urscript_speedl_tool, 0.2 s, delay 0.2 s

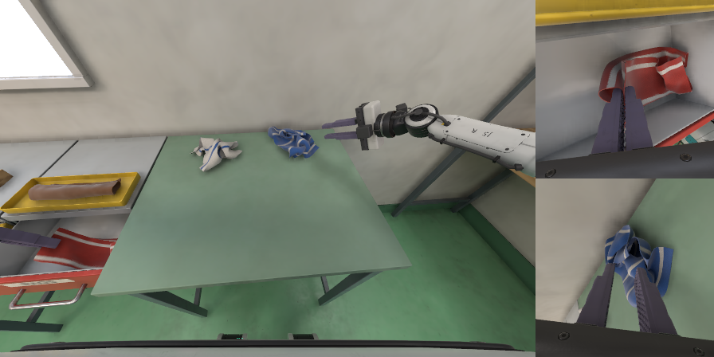R 212 356 545, -61 50 61, 36 86 -36, 27. L -618 505 202, 54 84 10, 84 -54 5, 3. Base. Head 0 48. Camera 1314, 0 74 67, 100 0 0

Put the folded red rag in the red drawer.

speedl(in_tool([0.000, 0.000, 0.000, 0.00, 0.00, 0.00]), a=5) # right
rq_move(202) # right
speedl(in_tool([0.000, 0.000, 0.000, 0.00, 0.00, 0.00]), a=5) # left
rq_move(255) # left
set_base([0.000, 0.000, 0.00])
set_head([0.00, 0.00])
